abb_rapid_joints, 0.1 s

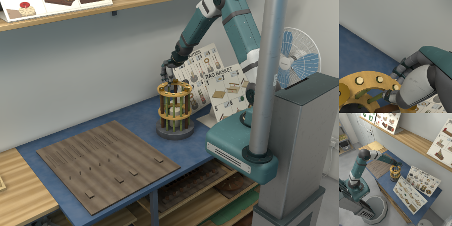R joints 8 31 108 3 4, 642 -69 1082, 2 4 -100, 98 -21 1, 21, tips 16 31 124, 21 67 126, 3 67 126. Torso joints 778. Base. Camera -541 906 1764, 67 -56 -48, -65 -76 -2
MoveAbsJ [8.4,30.9,108.2,3.3,4.4], vmax, fine, tool0;
g_MoveTo 21.4;
Set_thumb [16.4,30.7,124.0];
Set_index [21.2,66.8,125.5];
Set_middle [3.1,67.4,125.7];
Set_torso [777.7];
Set_base [0.0,0.0,0.0];

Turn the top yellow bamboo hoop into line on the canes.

MoveAbsJ [10.6,30.1,110.0,2.3,10.8], vmax, fine, tool0;
g_MoveTo 6.7;
Set_thumb [16.8,55.7,114.3];
Set_index [20.2,46.5,118.5];
Set_middle [5.1,53.0,120.6];
